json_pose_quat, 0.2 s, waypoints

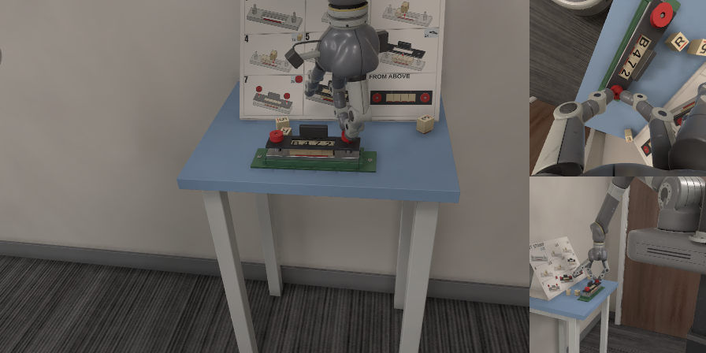R 571 -288 80, 1 1 -100, 80 60 1, 9, tips 0 -19 176, 30 126 155, 0 14 176, -30 126 155. Base. Camera -114 -489 477, 72 40 -57, 42 -90 -11
{"arm": {"position": [0.571, -0.288, 0.080], "rotation": [0.001, 0.445, 0.895, 0.004], "gripper": 0.009, "thumb": [0.000, -0.019, 0.176], "index": [0.030, 0.126, 0.155], "middle": [0.000, 0.014, 0.176], "ring": [-0.030, 0.126, 0.155]}, "base": [0.000, 0.000, 0.000]}

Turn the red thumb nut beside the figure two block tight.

{"arm": {"position": [0.570, -0.290, 0.074], "rotation": [0.001, 0.649, 0.761, 0.000], "gripper": 0.006, "thumb": [0.000, -0.017, 0.175], "middle": [0.000, 0.011, 0.177], "ring": [-0.030, 0.125, 0.156]}}
